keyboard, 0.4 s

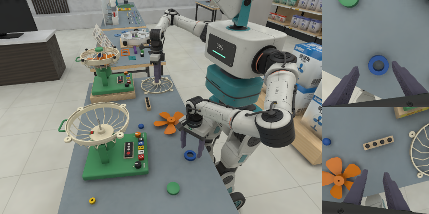R -32 545 1049, 0 100 0, 24 0 97, 38. L 127 696 612, 1 100 0, -74 1 67, 80. Base. Camera 756, -1 59 81, 100 2 0

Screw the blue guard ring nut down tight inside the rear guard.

L> f6 w8
